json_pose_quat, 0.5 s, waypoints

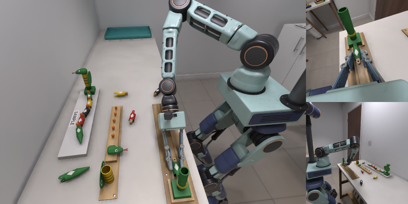R 370 237 39, -1 76 -65, 100 0 -1, 27. Base. Camera 478 553 589, -7 -77 -63, -100 10 -1
{"arm": {"position": [0.370, 0.237, 0.039], "rotation": [0.300, -0.645, -0.639, -0.293], "gripper": 0.027}, "base": [0.000, 0.000, 0.000]}

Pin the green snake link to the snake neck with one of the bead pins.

{"arm": {"position": [0.370, 0.237, 0.043], "rotation": [0.299, -0.645, -0.639, -0.294], "gripper": 0.042}}
